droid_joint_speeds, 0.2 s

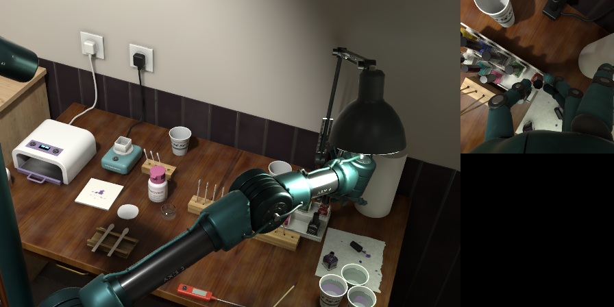R joints -9 66 41 -44 56 61, 788 273 107, 9 41 -91, 98 -21 1, 20, tips 0 -20 144, 35 99 132, 12 18 147, -12 18 146, -35 101 130. Camera -64 -776 1299, 35 69 -63, 91 -41 6

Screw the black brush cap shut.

[0.00, 0.00, 0.00, 0.00, 0.00, 0.00, 0.87, 0.000, 0.013, 0.000, 0.000, 0.004, -0.005, 0.000, -0.018, 0.000, 0.000, -0.013, 0.000, 0.000, 0.000, 0.000]
